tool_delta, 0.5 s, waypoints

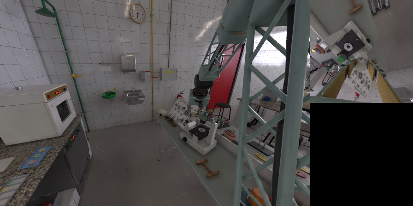R 316 396 757, 11 88 47, -97 0 22, 52. Base. Camera 713, 0 37 93, 100 0 0

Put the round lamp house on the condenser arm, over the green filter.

R468415463503494508486 B500500500
